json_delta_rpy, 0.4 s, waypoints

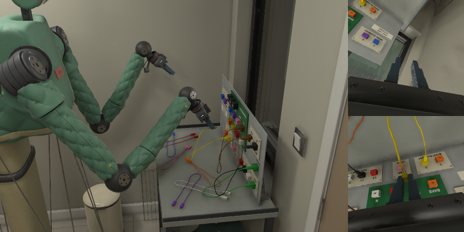R 826 43 199, 57 1 -82, -3 100 0, 11. L 663 404 366, 72 8 -69, -30 93 -21, 24. Base. Camera 502 -1434 983, 8 90 -44, 99 -10 -2

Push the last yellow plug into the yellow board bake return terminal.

{"right": {"position": {"x": 58.6, "y": 13.4, "z": -11.9}, "rotation": {"roll": 0.4, "pitch": -0.7, "yaw": -1.4}, "grip": 0.00}, "left": {"position": {"x": 0.6, "y": -2.0, "z": 0.2}}}
